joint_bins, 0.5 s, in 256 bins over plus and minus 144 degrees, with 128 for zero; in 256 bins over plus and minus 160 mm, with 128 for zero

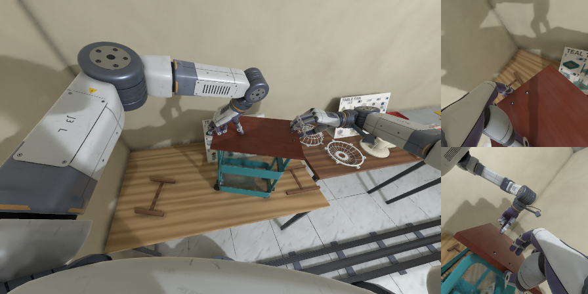R joints 85 53 -107 60 1 81 71, 579 -264 464, 1 69 -73, -1 73 69, 39, tips 15 21 125, 24 75 126, 6 75 125, -10 40 66, -22 39 60. L joints 104 4 -109 77 94 -101 154, 561 16 457, 1 -16 -99, -9 -98 16, 96, tips 15 12 123, 24 -106 124, 7 -106 126, -10 -40 66, -21 -39 60. Torso joints 879. Base. Head 5 49. Camera 127 6 867, 65 5 -76, 8 -100 0

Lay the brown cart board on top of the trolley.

128 128 128 126 128 130 128 255 128 96 128 128 146 127 128 147 128 128 128 128 128 128 128 129 130 127 130 129 129 128 251 128 128 128 128 126 128 127 124 127 128 128 128 128 128 128 127 128 128 128 128 128
